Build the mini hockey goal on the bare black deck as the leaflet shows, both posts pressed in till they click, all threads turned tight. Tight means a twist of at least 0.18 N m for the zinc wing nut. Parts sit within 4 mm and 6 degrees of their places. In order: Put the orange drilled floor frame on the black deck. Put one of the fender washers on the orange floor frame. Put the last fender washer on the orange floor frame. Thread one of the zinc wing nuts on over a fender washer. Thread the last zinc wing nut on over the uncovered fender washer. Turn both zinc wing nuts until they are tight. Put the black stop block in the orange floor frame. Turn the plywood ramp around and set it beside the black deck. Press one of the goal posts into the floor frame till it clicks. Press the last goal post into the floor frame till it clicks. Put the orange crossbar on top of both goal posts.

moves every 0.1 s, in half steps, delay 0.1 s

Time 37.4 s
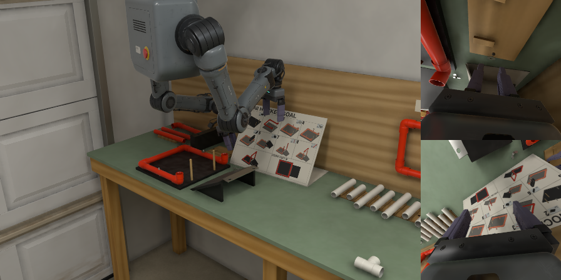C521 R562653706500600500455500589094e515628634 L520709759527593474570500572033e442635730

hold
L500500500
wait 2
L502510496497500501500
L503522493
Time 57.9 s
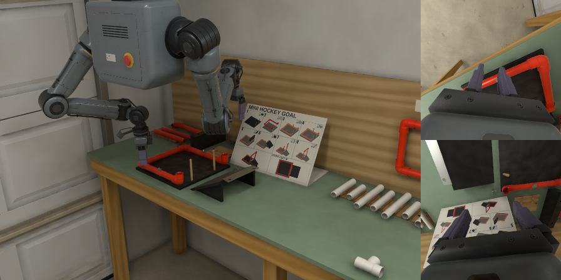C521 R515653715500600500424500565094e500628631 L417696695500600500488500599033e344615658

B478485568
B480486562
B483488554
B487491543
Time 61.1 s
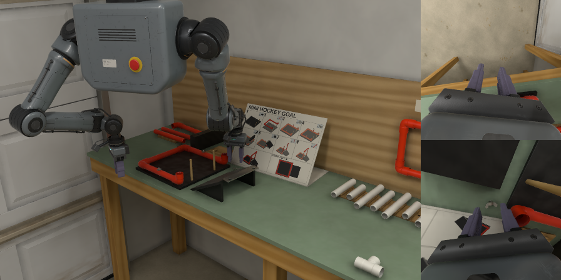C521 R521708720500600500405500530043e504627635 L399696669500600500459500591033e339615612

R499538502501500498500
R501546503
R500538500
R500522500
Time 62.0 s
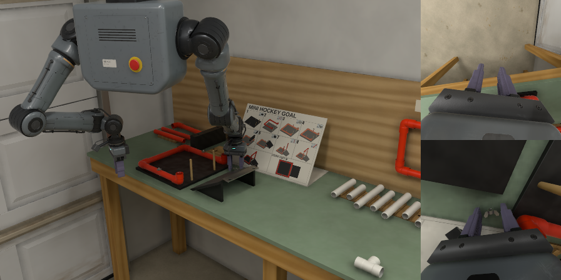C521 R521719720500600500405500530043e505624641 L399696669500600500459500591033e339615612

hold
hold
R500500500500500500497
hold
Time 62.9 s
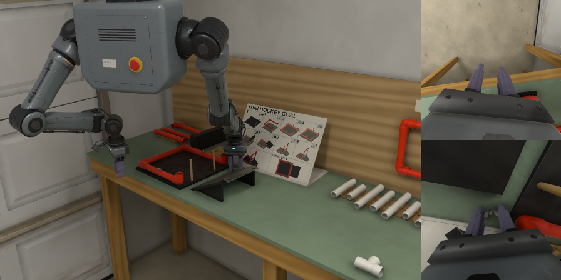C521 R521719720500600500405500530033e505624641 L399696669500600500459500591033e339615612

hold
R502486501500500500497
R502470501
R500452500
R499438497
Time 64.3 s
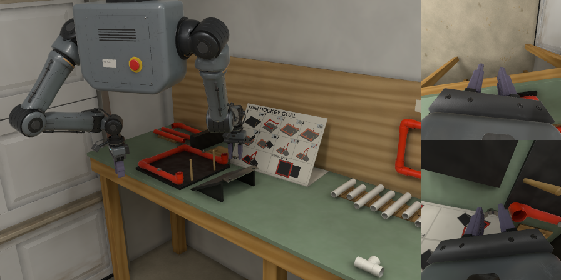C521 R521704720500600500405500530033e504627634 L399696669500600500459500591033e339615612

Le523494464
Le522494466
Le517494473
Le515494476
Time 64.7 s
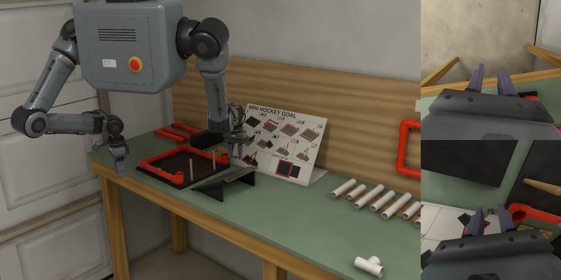C521 R521704720500600500405500530033e504627634 L399696669500600500459501591033e344614605

R500498500 L501498503500500500487e513496482
R498486499501496498500 L510492507502500501500e503500499
R496470498505494498500 L522484519504498500500e492508518
R495446496511492496500 L540470534507498499500
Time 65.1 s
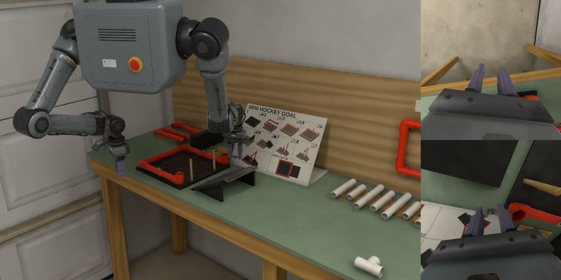C521 R521704720500600500405500530033e504628633 L399696669500600500459500591032e348613601

R494424493516486494500 L557458548511498496500
R497404501524478491500 L573448562511498494500
R505394509530472487500 L583442569510500492500
R513398524538468484500 L588440571512500488500
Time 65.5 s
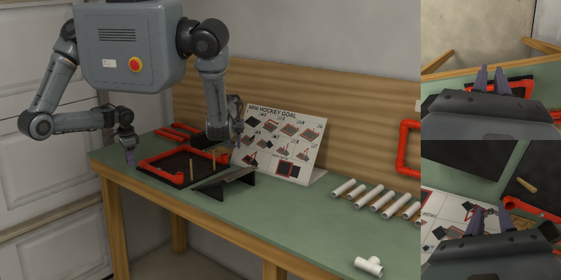C521 R519687720504599514402502519033e503632623 L411687680503600507457495590020e348619612

R519412535542466484500 L587440570512502488500
R516428542544464485500 L584440571513502486500
R511440547544464485500 L588438571512502483500
R506452545544464485500 L587438569512502483500
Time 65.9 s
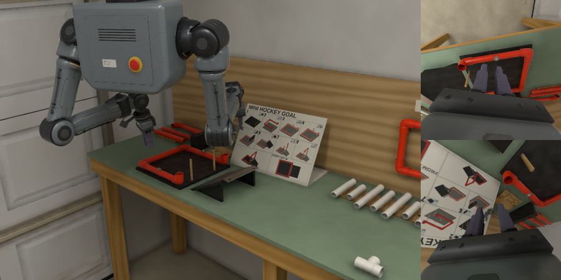C521 R523667726508589545401511495033e502634614 L430673696512598516458490590020e361629623

R498458543544464485500 L587436569512502483500
R490464537546462486500 L586436568512500483500
R481468531545462488500 L587436569510500483500
R472472522544462490500 L588436567510498483500
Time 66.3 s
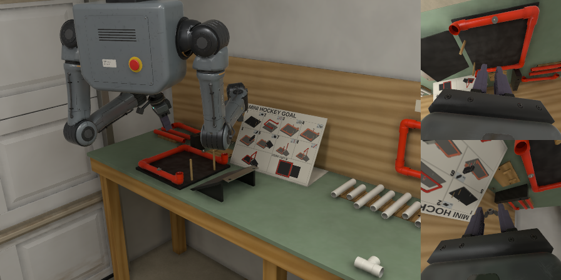C521 R522657736500568573407527474033e499635611 L450659711524594525457488589020e378635635

R465472515546462490500 L591436566510498483500
R457474502545464492500 L589438565508496482500
R451472491546464495500 L588440562507496481500
R445472481547464497500 L582448555506496483500
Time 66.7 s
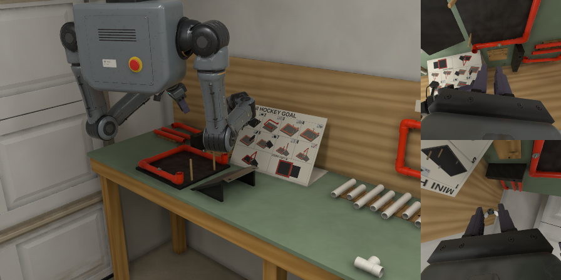C521 R514651739480540589419545462033e502635606 L470645726536588531454487588020e394635649

R442472473547466502500 L570458545503494484500
R442474467546468506500 L548474531501496487500
R448474470542472510500 L527486517
R457482487530482516500 L512492508
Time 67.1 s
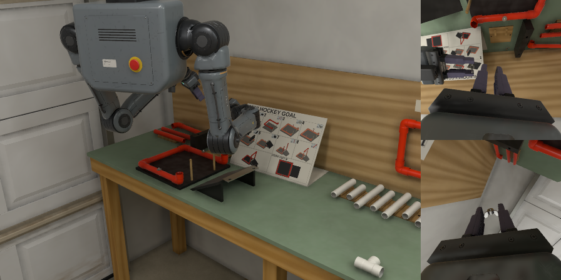C521 R502645733457508590429559461033e506635601 L485636736544583535450491586020e406632658

R464490512517488516500 L503498503501500498500
R464494536508494510500
R468494547
R475496541499500502500
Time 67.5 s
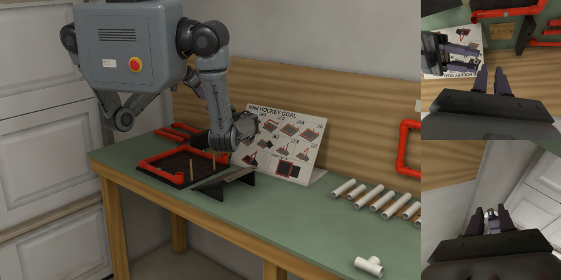C521 R493642735448489585427557463033e506635606 L486635737545582535450491586020e407631659

R485498528
R492498512
R498498504
hold
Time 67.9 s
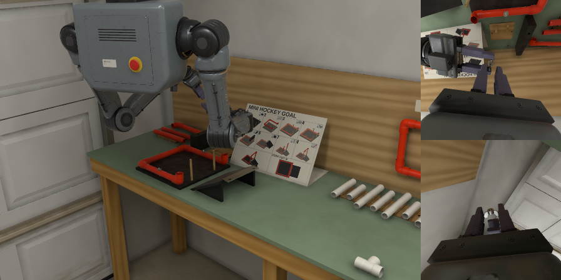C521 R489642741448489585427557463033e505634612 L486635737545582535450491586020e407631659

R500500500
hold
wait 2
L504506502
L506514505
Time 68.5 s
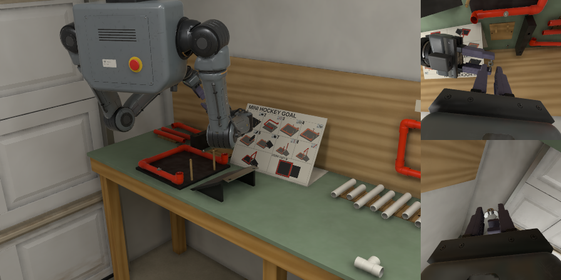C521 R489642741448489585427557463033e505634612 L486635737545582535450491586020e407631659

L512520508502498501500
L516526509
L513522510
L510516507
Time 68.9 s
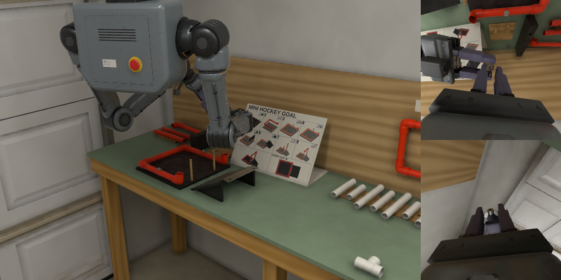C521 R489642741448489585427557463033e505634612 L489640739545582536449490585020e405631662

L505508502
hold
hold
L500500500500500500481
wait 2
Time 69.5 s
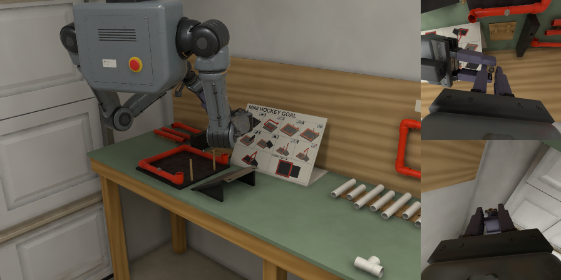C521 R489642741448489585427557463033e505634612 L490641740545582536449490585020e405631662

hold
hold
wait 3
R500500500500500500511
hold
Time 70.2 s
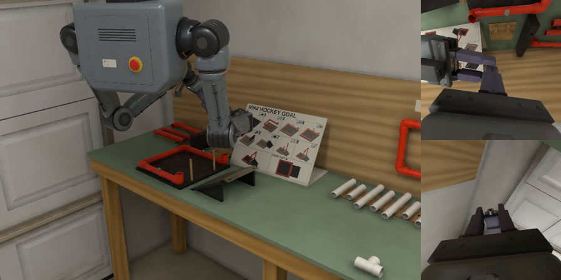C521 R489642741448489585427557463033e505634612 L490642740545582536449490585002e405631662

hold
hold
R502500496
R508502488
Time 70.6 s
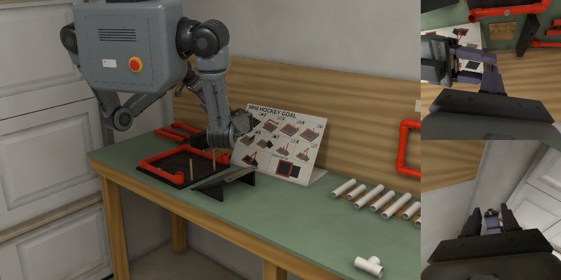C521 R489642741448489585427557463044e505634612 L490642740545582536449490585002e405631662

R512504479
R513502477
R509502484
R505502494
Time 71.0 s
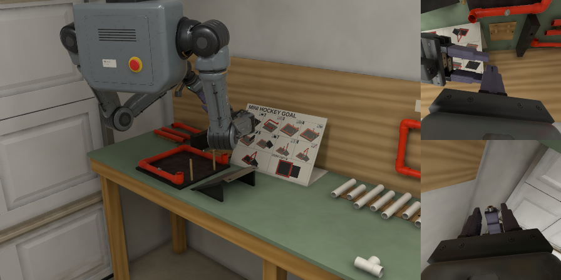C521 R491642738448489585426557463044e505635609 L490642740545582536449490585002e405631662

hold
hold
hold
hold
R507500490 L495506498497498501500
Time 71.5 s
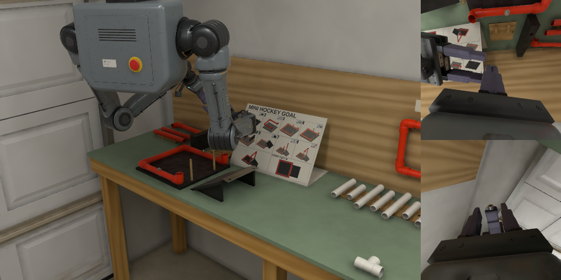C521 R492642737448489585427557463044e506635608 L490642740545582536449490585002e405631662

R515502476 L486514492493494501500
R527506455 L473526483487486500500
R539506439 L460538477482478501500
R564494437e525498454 L444556468477472503500
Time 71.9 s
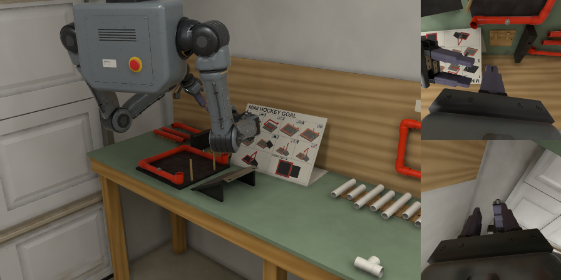C521 R497643730448489585427557463044e507635603 L485646737542584533442496582002e404632660

R584478446e537494466 L433566463472466505500
R585470459e544492476 L426574460471460506500
R574472468e541490483 L420580454470454508500
R550480477 L416582453469452510500
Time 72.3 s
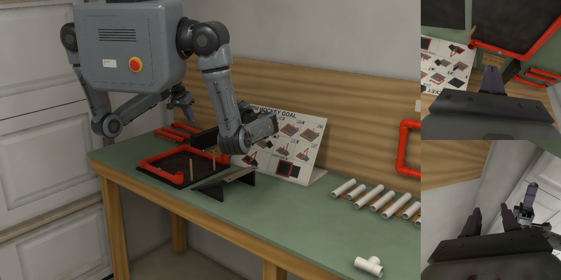C521 R514639719448489585427557463044e514634595 L471661729531592525422509562002e396635652

R530488487 L415580455471454511500
R515494496 L415580455473452512500
L418578454474452514500
L421574455477454516500
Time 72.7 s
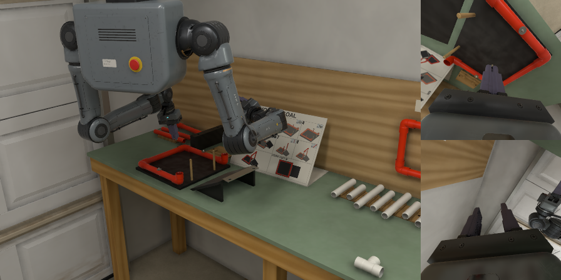C521 R520636716448489585427557463044e519632593 L454676719518597514406513531002e386635644

L429568459483458514500
L441556466486466511500
L454542475489474510500
L470528484494482508500
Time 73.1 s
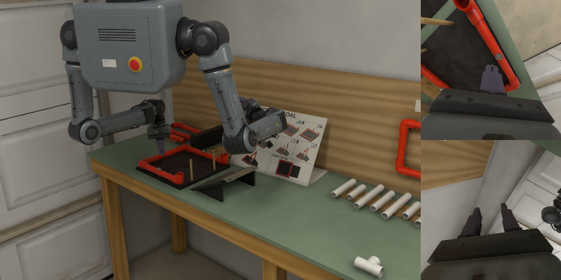C521 R520636716448489585427557463044e519632593 L438691710505600503400505499002e378635639

L483516490498488505500
L492508494
hold
hold
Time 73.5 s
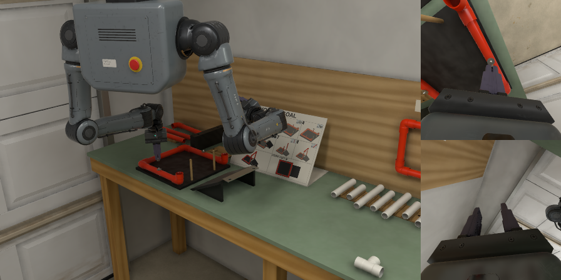C521 R520636716448489585427557463044e519632593 L434696707500600500401500488002e376635639

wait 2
L500500500500458500500
L500500500498418499500
L499500502498404499500
L502500501500404500500
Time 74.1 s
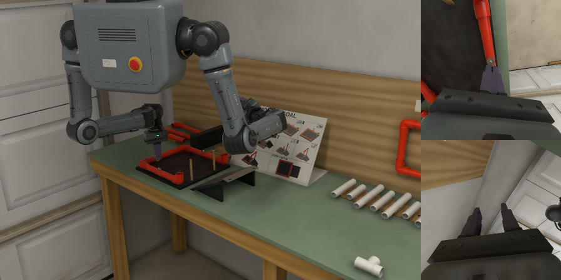C521 R520636716448489585426557463044e519632593 L434696707501600500413501451002e376635640

L500500500499404502500
L500500500499404502500
L502500501500404500500
L500500500500404500500
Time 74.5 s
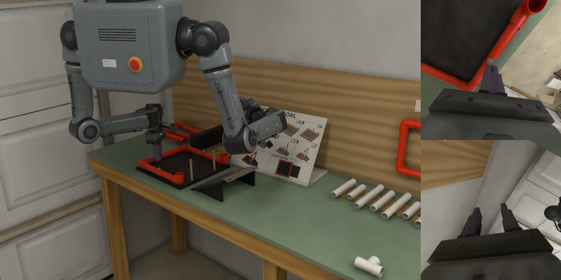C521 R520636716448489585426557463044e519632593 L434696708500600500470500405002e377635644

L500500500500404500500
L500500500500404500500
L502500501498404499500e508500517
L500500500498406499500e500500509
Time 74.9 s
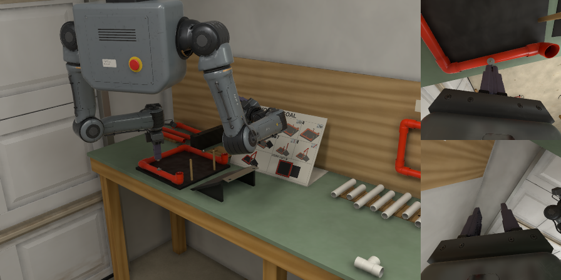C521 R520636716448489585426557463044e519632593 L434696708501600500542500409002e379635647

L500500500499412502500e497500503
L500500500499424502500
L500500500500448500500e501500498
L500500500501472498500
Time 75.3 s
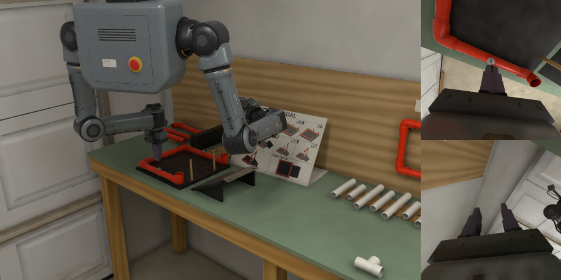C521 R520636716448489585426557463044e519632593 L434696708500600500587500451002e380635649

L498500499500488500500
hold
hold
L500500500500500500500
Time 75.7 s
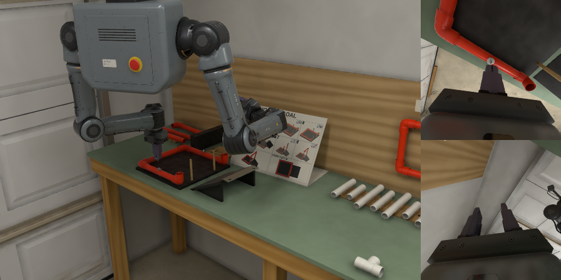C521 R520636716448489585427557463044e519633593 L434696708500600500591500458002e380635649

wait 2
L502508501
L500518500
L500526500
L498532499
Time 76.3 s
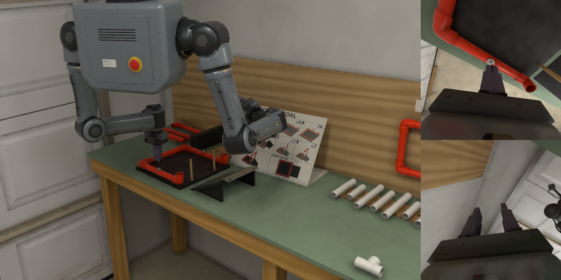C521 R520636716448489585427557463044e519633593 L434698708500600500591500459002e382636646

L500528500
L500520500
L500514500
L500508500
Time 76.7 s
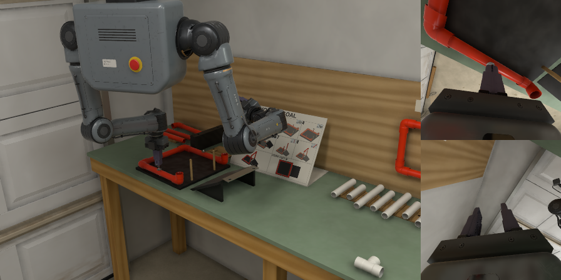C521 R520636716448489585427557463044e519633593 L434704708500600500591500458002e390635640

L500504500
hold
hold
hold
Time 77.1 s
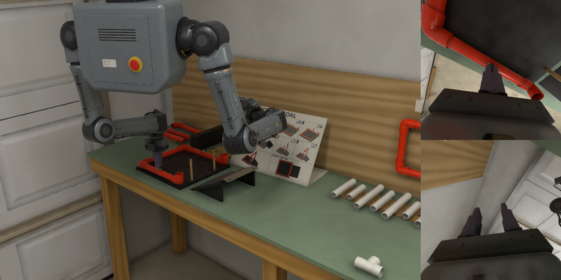C521 R520636716448489585427557463044e519633593 L434705708500600500591500458002e391635639

L500502500
hold
L500502500
hold
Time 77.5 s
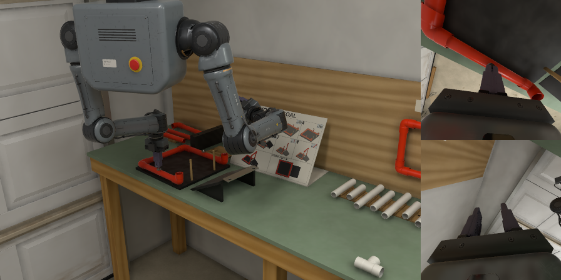C521 R520636716448489585427557463044e519633593 L433705708500600500591500458002e391635639

hold
hold
L500502500500508500500
L500502500500546500500
L500502500500586500500
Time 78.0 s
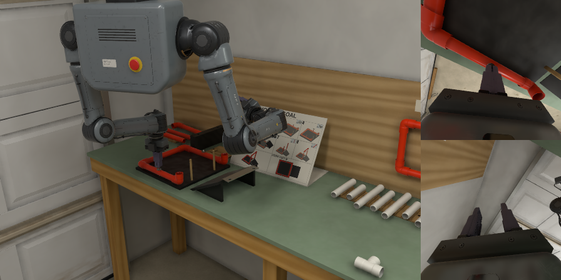C521 R520636716448489585427557463044e519633593 L433705708500600500588500452002e391635639

L500502500500606500500
L500502500500610500500
L500502500501610498500
L500502500501610498500
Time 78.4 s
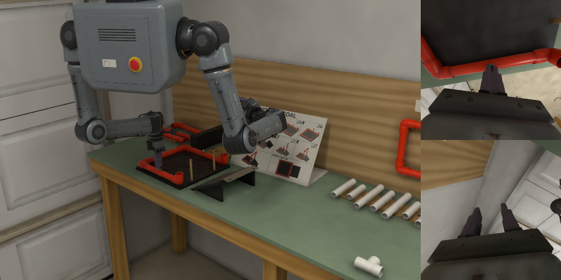C521 R520636716448489585426557463044e519633593 L434705708500600499528499404002e385635639

L500502500503610499500
L500502500503610499500
L500502500500610500500
L500502500500610500500
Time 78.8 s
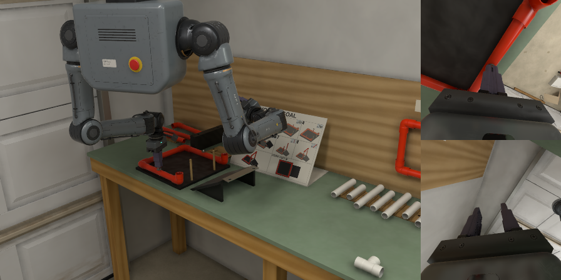C521 R520636716448489585427557463044e519633593 L434705708500600500448500414002e380635638

L500502500500610500500
L499502502500610500500
L499502502500610500500
L499502502500610500500
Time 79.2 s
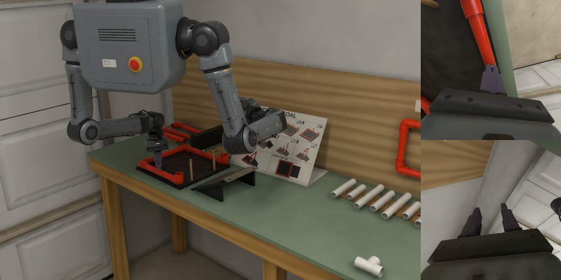C521 R520636716448489585427557463044e519633593 L434705708500600500402500480002e378635638

L500502500500610500500
L500502500502610501500e493502525
L502502501502610501500
L501502503500610500500
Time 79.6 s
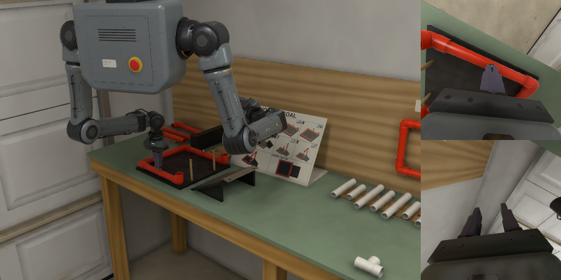C521 R520636716448489585426557463044e519633593 L434705707500600500420500560002e376635642

L501502503501610498500
L501502503501608498500
L502502501503608499500
L502502501503610499500
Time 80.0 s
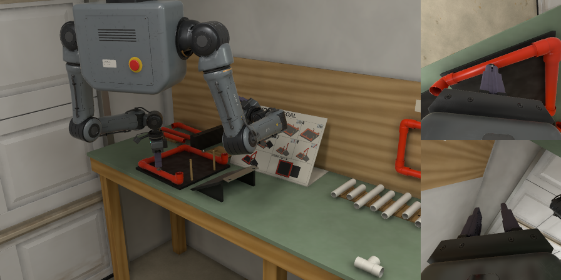C521 R520636716448489585426557463044e519633593 L434705707500600499489501599002e377635647

L502502501500610500500e480490563
L502502501500610500500
L502502501501610498500
L502502501501602498500
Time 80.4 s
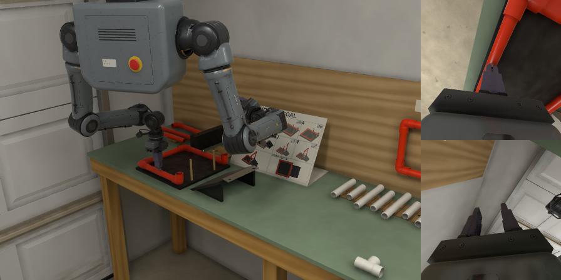C521 R520636716448489585426557463044e519632593 L434705708500600500558500581002e373634660

L500502500500564500500
hold
hold
hold
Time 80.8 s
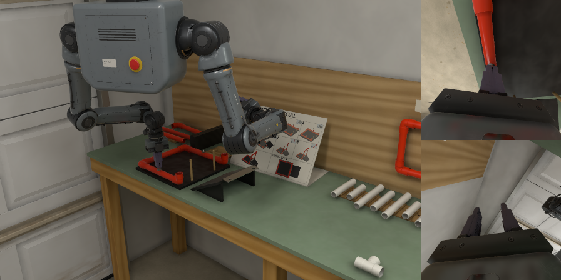C521 R520636716448489585426557463044e519632593 L434706708500600500590500544002e369631669

L500502500500500500528
hold
hold
hold
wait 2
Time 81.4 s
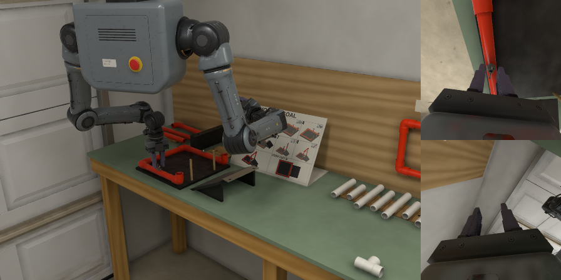C521 R520636716448489585427557463044e519632593 L434706708500600500590500544030e368631669

hold
hold
L500488500
L504474502501500498500e523512480
L506470505501494498500e558526425
